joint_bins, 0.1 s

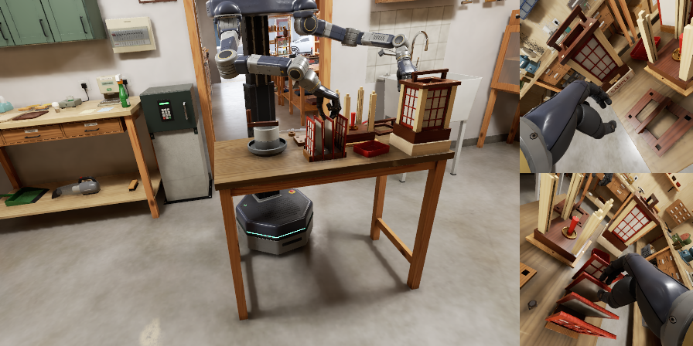R joints 18 65 -81 57 94 -53 -48, 576 18 977, 2 6 -100, 26 96 6, 17, tips 15 30 124, 24 63 125, 6 62 126, -10 40 66, -22 39 59. L joints 84 74 -91 65 104 -57 -53, 479 512 1002, 0 0 -100, -91 41 0, 33, tips 14 -22 124, 24 -71 126, 6 -71 126, -10 -40 66, -21 -39 59. Torso joints 709. Base. Camera 1555 -679 1303, -84 32 -43, 39 92 -8

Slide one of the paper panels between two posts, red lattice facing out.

128 129 127 127 129 128 128 24 128 129 128 128 127 128 128 127 128 128 128 128 128 128 128 128 128 128 128 128 128 128 88 128 128 128 128 128 128 128 128 128 128 128 128 128 128 128 128 128 128 128
